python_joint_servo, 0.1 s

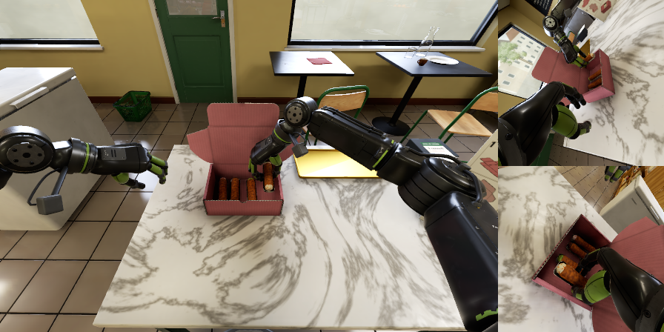R joints 78 24 -74 77 91 -77 -41, 530 -50 103, 6 -19 -98, 0 98 -19, 27, tips 15 25 124, 24 67 125, 6 67 125, -10 42 56, -22 41 51. L joints 59 79 -52 120 100 -51 -35, 436 253 175, 31 -5 -95, -38 91 -17, 34, tips 15 -22 125, 24 -71 126, 6 -71 125, -10 -40 66, -22 -39 60. Torso joints 373. Base. Camera 106 4 547, 72 1 -69, 1 -100 0
right.servo_j([1.366, 0.414, -1.283, 1.348, 1.586, -1.339, -0.713])
right.gripper.move(0.027)
right.move_thumb(0.015, 0.025, 0.124)
right.move_index(0.024, 0.067, 0.125)
right.move_middle(0.006, 0.067, 0.125)
right.move_ring(-0.010, 0.042, 0.056)
right.move_little(-0.022, 0.041, 0.051)
left.servo_j([1.024, 1.386, -0.908, 2.100, 1.752, -0.892, -0.619])
left.gripper.move(0.034)
left.move_thumb(0.015, -0.022, 0.125)
left.move_index(0.024, -0.071, 0.126)
left.move_middle(0.006, -0.071, 0.125)
left.move_ring(-0.010, -0.040, 0.066)
left.move_little(-0.022, -0.039, 0.060)
torso.move(0.373)
base.move(0.000, 0.000, 0.000)

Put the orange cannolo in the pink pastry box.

right.servo_j([1.314, 0.397, -1.305, 1.321, 1.554, -1.283, -0.743])
right.gripper.move(0.013)
right.move_thumb(0.016, 0.039, 0.121)
right.move_index(0.023, 0.061, 0.123)
right.move_middle(0.006, 0.060, 0.122)
right.move_ring(-0.011, 0.042, 0.056)
right.move_little(-0.021, 0.041, 0.051)
left.servo_j([1.023, 1.386, -0.909, 2.101, 1.750, -0.889, -0.619])
left.move_little(-0.021, -0.039, 0.060)
torso.move(0.374)
